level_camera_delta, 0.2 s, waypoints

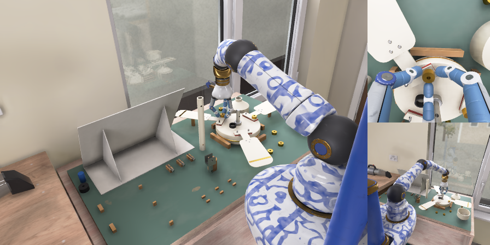R 129 631 1092, 0 100 0, 99 0 14, 27, tips 0 -21 147, 18 11 146, -19 10 146. Base. Camera 733, -4 52 85, 100 8 0

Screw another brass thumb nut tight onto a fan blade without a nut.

R500499500500445500499t500500500i500500500m500499500 B500500500
